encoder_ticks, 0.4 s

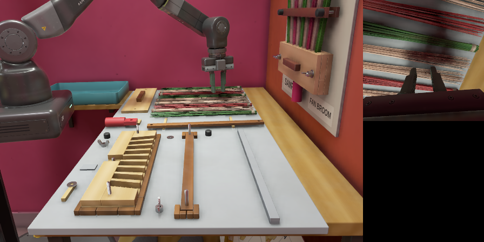R joints -17 64 57 -3 58 -76, 705 121 67, 2 -4 -100, 100 7 2, 28. Torso joints 508. Base. Camera 406 -969 349, 13 93 -34, 99 -15 -4
1853,2780,2700,2016,2705,1188,28,508,0,0,2048

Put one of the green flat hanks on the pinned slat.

1784,2858,2522,2025,2791,817,28,508,0,0,2048
